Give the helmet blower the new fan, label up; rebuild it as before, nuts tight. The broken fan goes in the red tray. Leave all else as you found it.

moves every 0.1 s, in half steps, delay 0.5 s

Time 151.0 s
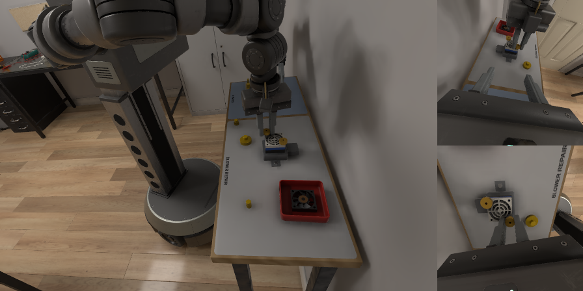C541 R516601372500600500400500501019e470510339 L525587409493553416400500509064e538570526

R500502500500616500500
R500502498500618500500e500514494
R500502498500610500500e500500500
R500498498500572500500
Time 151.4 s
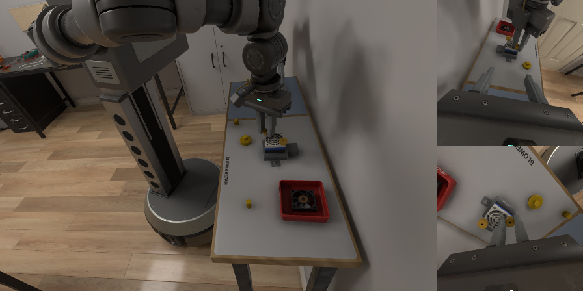C541 R516601372500600500433500575019e470510339 L525587409493553416400500509064e538569526

R500496500
R500494500
hold
hold
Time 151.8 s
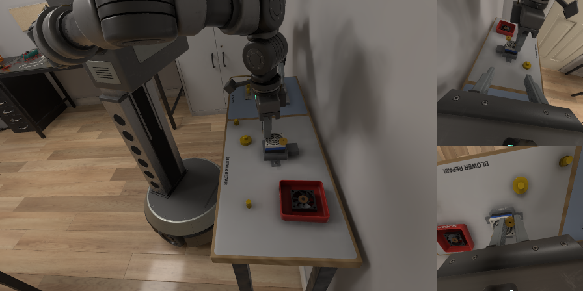C541 R516601372500600500511500599019e470511339 L525587409493553416400500509064e538569526

R500494500500500500510
R500494500500500500507
hold
hold
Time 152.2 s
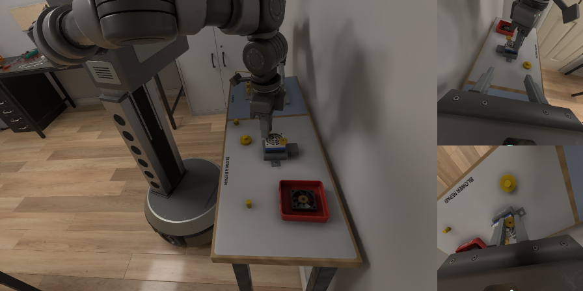C541 R516601372500600500541500591019e470510339 L525587409493553416400500509064e538570526

R500502500500492500500
R500502500500454500500
R500502500500412500500
R498500500500388500500e500476510
R498500500500382500500
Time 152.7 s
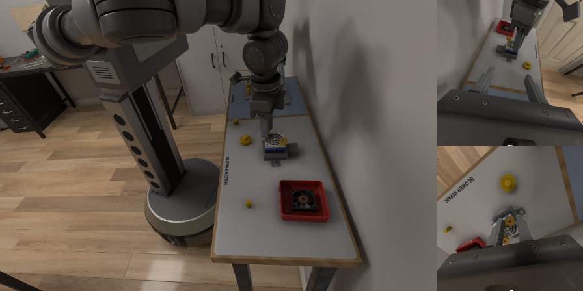C541 R517600371500600500541500591026e469510339 L525587409493553416400500509064e538569526

R500498500500384500500
R500500500500382500500e501476512
R500500500500382500500
R498500500500382500500
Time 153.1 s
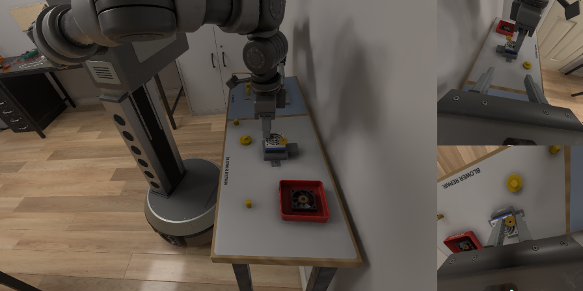C541 R517601371500600500512500599026e470509340 L525587409493553416400500509064e538570526

R500500500500384500500e501476514
R500500500500384500500e500484510
R500500500500384500500
R498500500500382500500e500502498
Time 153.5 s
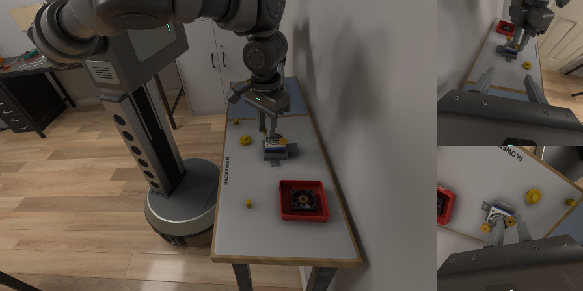C541 R517601371500600500434500575026e470504342 L525587409493553416400500509064e538570526

R500500500500382500500
R500500500500384500500e500506496
R500500500500384500500
R498500500500382500500e498504494
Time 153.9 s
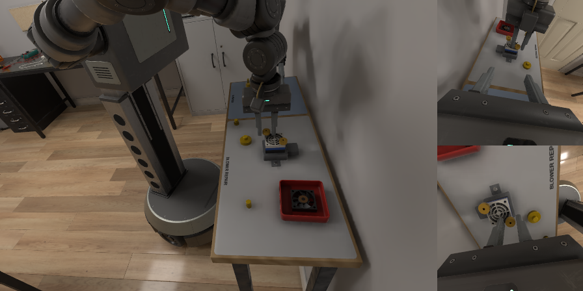C541 R516601371500600500400500501026e470499345 L525587409493553416400500509064e538570526

R498500500500382500500
R498502500500382500500e498496500
R500500500500382500500e498500498
R500500500500382500500
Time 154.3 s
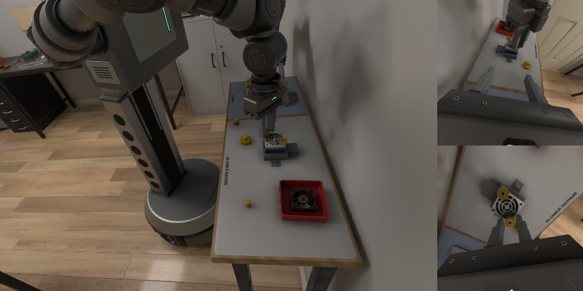C541 R516601371500600500432500427026e470499345 L525587409493553416400500509064e538569526

R500500500500384500500e500506496
R500500500500382500500
R500500500500384500500e500506496
R500500500500384500500
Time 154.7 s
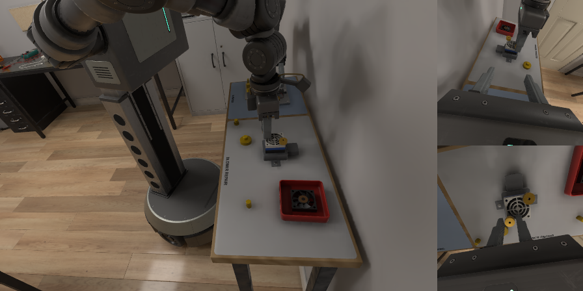C541 R516601371500600500509500400026e470499345 L525587409493553416400500509064e538569526

R500500500500382500500e500504498
R500500500500382500500
R498500500500384500500
R498500500500392500500
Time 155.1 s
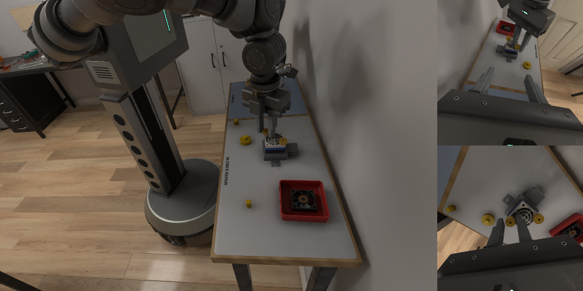C541 R516601371500600500580500440026e470500344 L525587409493553416400500509064e538570526

R500500500500430500500
R500500500500472500500
hold
R500500500500500500474
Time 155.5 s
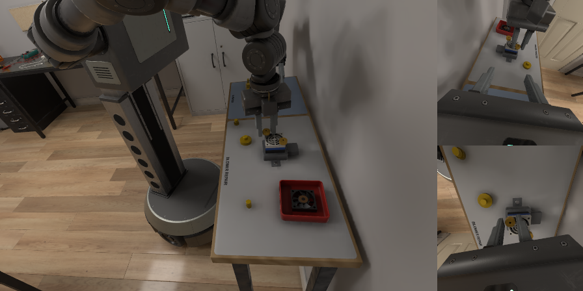C541 R516601371500600500598500520026e470499344 L525587409493553416400500509064e538570526

hold
hold
hold
hold
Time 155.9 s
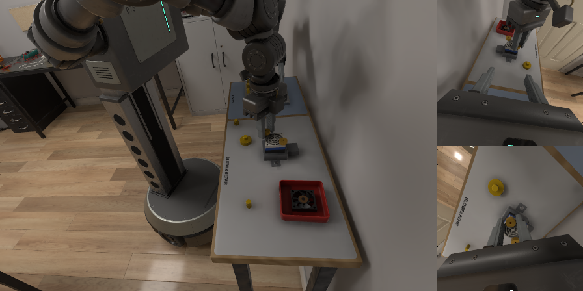C541 R516601371500600500575500566026e470497346 L525587409493553416400500509064e538570526

hold
R498498500500548500500
R498498500500594500500
R498498500500616500500
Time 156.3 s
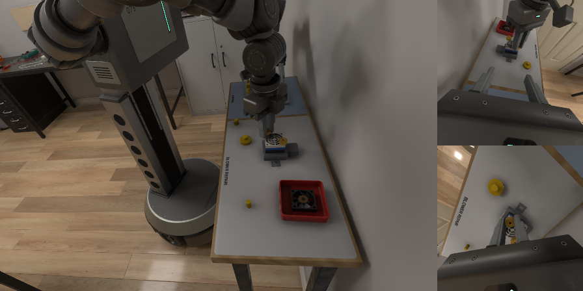C541 R516601371500600500575500566019e470497346 L525587409493553416400500509064e538570526

R498498500500616500500
R498498500500618500500
R498498500500616500500
R498500500502618500500e497518488
R498500500502618500500
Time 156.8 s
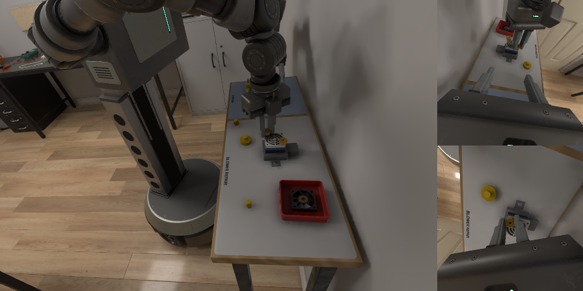C541 R516601371500600500595500530019e470499345 L525587409493553416400500509064e538570526

R498500500500618500500
R498500500500616500500
R498500498500616500500
R498500498500618500500e500508496
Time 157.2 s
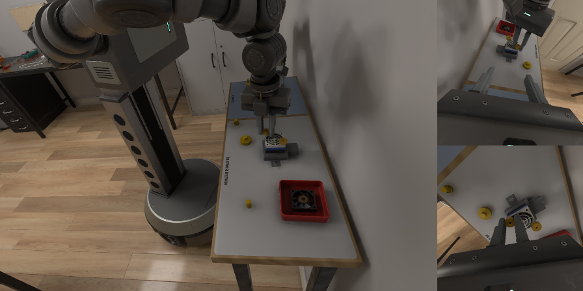C541 R516601371500600500586500450019e470504342 L525587409493553416400500509064e538570526

R498500498500618500500e500498500
R498500498500618500500
R498500498502618500500e498500498
R498500498502618500500
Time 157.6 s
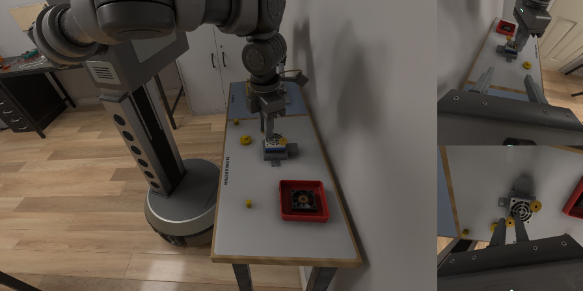C541 R516601372500600500521500402019e469508340 L525587409493553416400500509064e538570526

R498500498500616500500e500496502
R498500498500616500500e500496502
R498500498500616500500e500498500
R498500498500618500500e500494502
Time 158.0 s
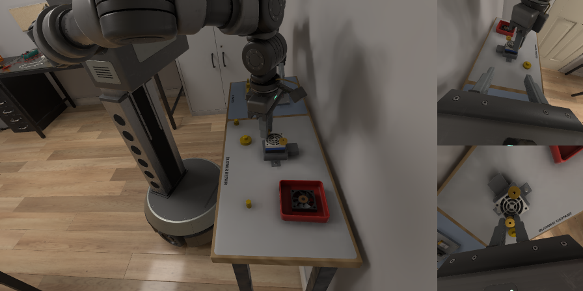C541 R516601372500600500440500420019e470510339 L525587409493553416400500509064e538569526

R498500498500616500500
R498500498500618500500e500502500
R498500498500618500500e500500500
R498500498500616500500e500500500
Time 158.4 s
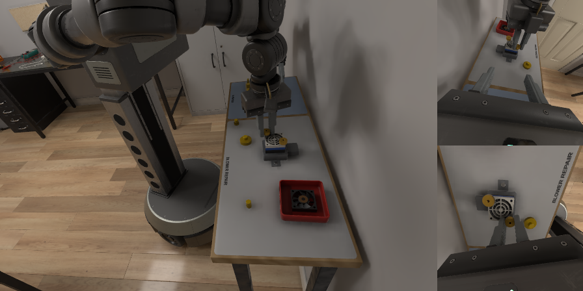C541 R516601372500600500400500490019e469510339 L525587409493553416400500509064e538570526

R498500498500618500500e500498500
R498500498500616500500
R498500498500618500500e500512496
R498500498500608500500e500508498
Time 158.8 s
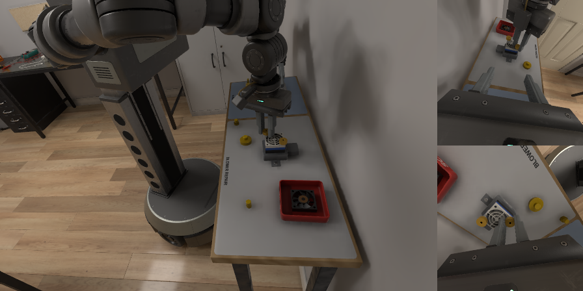C541 R516601372500600500426500568019e469510339 L525587409493553416400500509064e538570526

R498500498500570500500
R498500498500528500500
hold
hold
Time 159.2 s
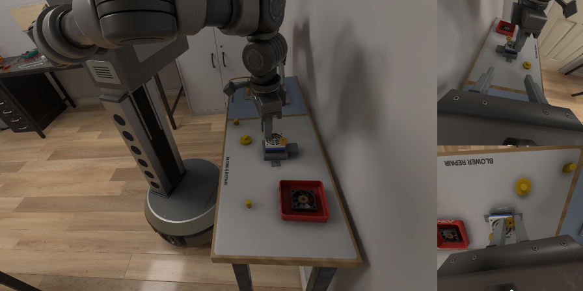C541 R516601372500600500500500600019e470510339 L525587409493553416400500509064e538569526

R498500498500498500510
R498500498500498500507
hold
hold
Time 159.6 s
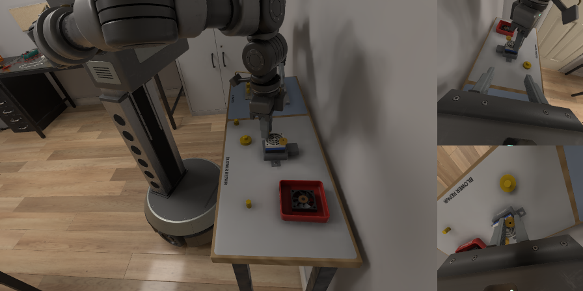C541 R516601372500600500542500591019e469512338 L525587409493553416400500509064e538570526

R500498502500492500500
R500498502500454500500
R500500502500410500500e500478508
R500500500500388500500
R500500500500384500500
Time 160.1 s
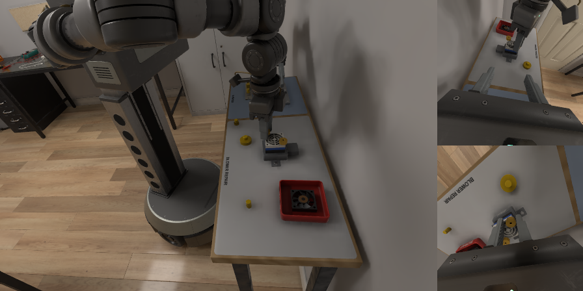C541 R516601371500600500541500591026e469512338 L525587409493553416400500509064e538570526

R500500500500384500500
R500500500500384500500e501474512
R500498500500384500500
R500498500500384500500
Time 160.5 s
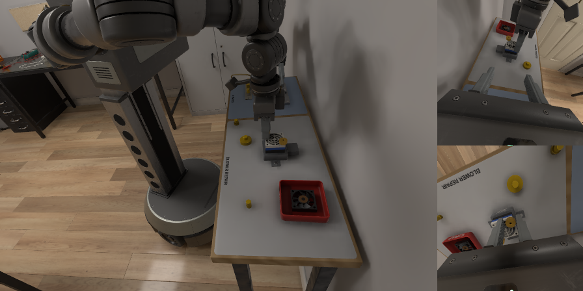C541 R516601371500600500511500599026e469510339 L525587409493553416400500509064e538570526

R498500500500384500500e501476514
R500500500500382500500
R500500500500384500500e500490506
R500498502500384500500
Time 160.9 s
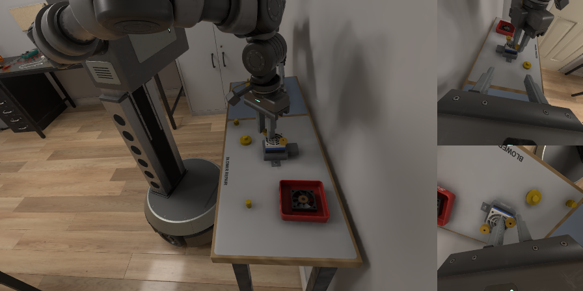C541 R516602371500600500434500575026e470505341 L525587409493553416400500509064e538570526

R500500500500384500500e500504496
R500500500500384500500
R498500500500384500500e498506494
R500498500500382498500
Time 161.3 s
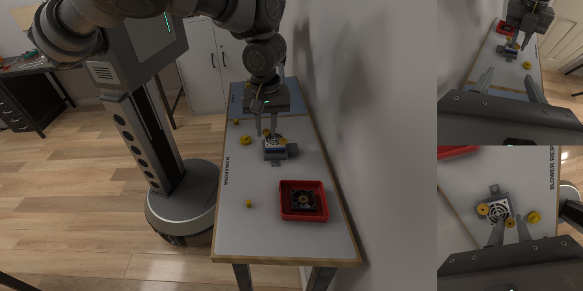C541 R516601371500600500400500501026e470500344 L525587409493553416400500509064e538570526

R500500500500382500500e498500498
R500500500500382500500
R498500500500384500500e500502498
R500498500500382500500
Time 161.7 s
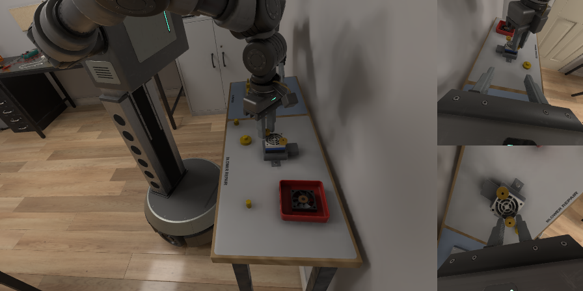C541 R516601371500600500432500427026e470500344 L525587409493553416400500509064e538569526

R500500500500384500500e500504496
R500500500500384500500
R500500500500384500500e500506496
R500500500500382500500
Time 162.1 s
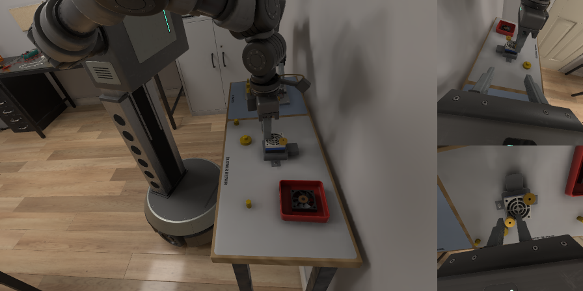C541 R516601371500600500509500400026e470500344 L525587409493553416400500509064e538570526

R500500500500384500500e500500502
R500498500500384500500e500500500
R498500500500382500500
R498500498500392500500
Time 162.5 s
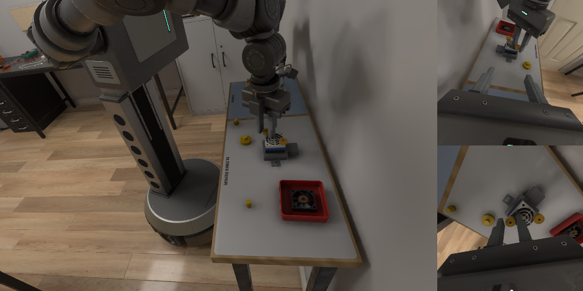C541 R516601371500600500580500440026e470500344 L525587409493553416400500509064e538569526

R500500500500430500500
R502498500500472500500
hold
R500500500500500500474
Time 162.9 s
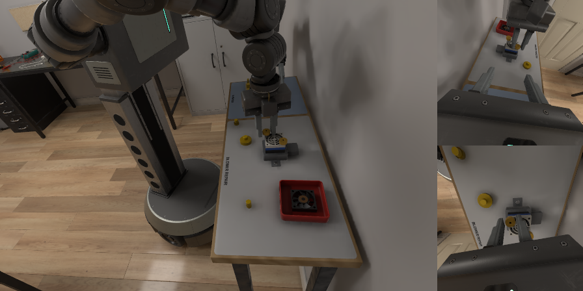C541 R516601372500600500598500520026e470500344 L525587409493553416400500509064e538570526

hold
hold
hold
hold
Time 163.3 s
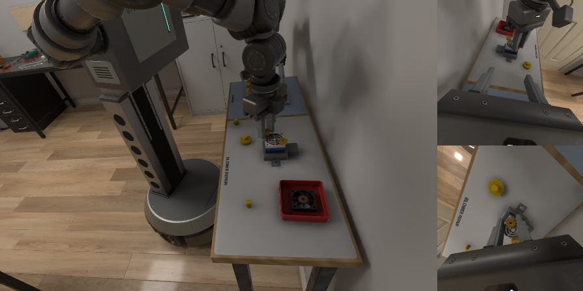C541 R516601371500600500575500566026e470498346 L525587409493553416400500509064e538569526

hold
R498500500500548500500
R498500500500594500500
R498500500500614500500
